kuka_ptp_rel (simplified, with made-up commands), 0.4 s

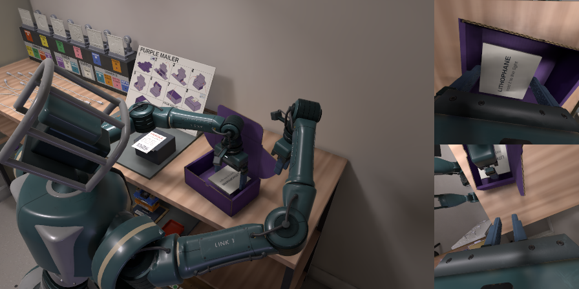R joints 108 42 -82 73 -74 108 -54, 520 -252 1084, 0 18 -98, 100 0 0, 23. L joints 96 -4 -89 61 -85 94 -116, 501 -73 936, 0 0 -100, 0 100 0, 105. Torso joints 315. Base. Camera -134 -613 1726, 57 54 -61, 70 -71 2

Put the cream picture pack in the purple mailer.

R: PTP_REL {A1 0.01, A2 0.05, A3 0.01, A4 0.08, A5 0.01, A6 -0.01, A7 0.03}
L: PTP_REL {A1 -4.57, A2 0.29, A3 -2.82, A4 0.99, A5 -2.82, A6 -4.45, A7 0.48}
L: GRIP(102.2)
